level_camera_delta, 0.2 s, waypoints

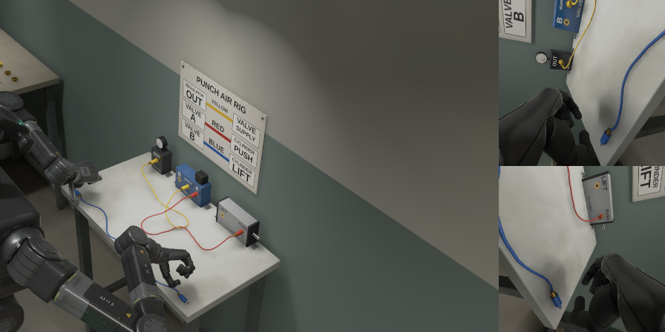R -61 1344 1232, 48 79 -38, 62 0 78, 10, tips 17 29 106, 18 65 108, 6 43 74, -10 40 66, -22 39 60. L -444 1345 1651, -33 80 51, -84 1 -54, 11, tips 18 -29 106, 18 -65 107, 6 -44 74, -10 -40 66, -21 -39 60. Base. Camera 1400, 6 59 81, 100 -10 0

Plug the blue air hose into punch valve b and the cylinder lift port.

R493511491499516500501t500500501i500500500m500500500r500500500l500500500 L483511500501482501499t500500500i500500500m499500500r500499499l500500500
